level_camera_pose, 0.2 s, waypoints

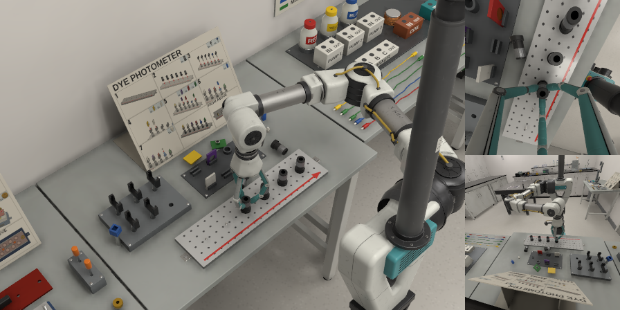R 32 1349 1031, 0 100 0, 54 0 -84, 19, tips 0 -15 199, 15 7 199, -15 8 199. Base. Camera 1406, 0 75 67, 100 0 0
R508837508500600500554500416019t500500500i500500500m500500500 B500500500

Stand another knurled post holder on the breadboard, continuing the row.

R508837507500600499495499400004t500514496i484490494m514488494
